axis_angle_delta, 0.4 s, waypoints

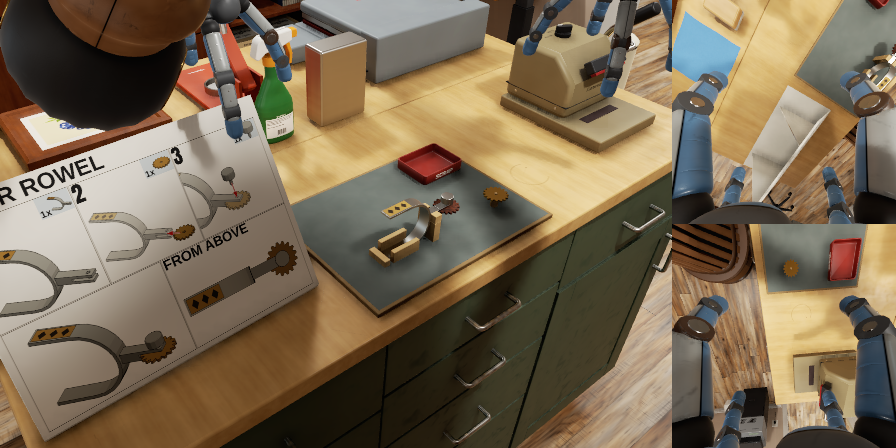R 530 -413 1169, 4 0 -100, 73 -68 3, 195, tips 0 -110 179, 109 0 179, 0 109 179, -109 0 179. L 718 172 1176, 3 -4 -100, -11 -99 4, 195, tips 0 110 179, 110 0 179, 0 -110 179, -110 0 179. Camera -65 438 1572, 67 -41 -62, -51 -86 0

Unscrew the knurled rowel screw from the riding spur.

right position: 0.4 0.1 0.0; rotation: 0.63 0.18 0.75 3.3
left position: -0.4 -0.7 0.6; rotation: 0.06 -0.03 -1.00 6.5; gripper: 17.9; thumb: 0.0 -1.2 0.0; index: -1.2 0.0 0.0; middle: 0.0 1.2 0.0; ring: 1.2 0.0 0.0
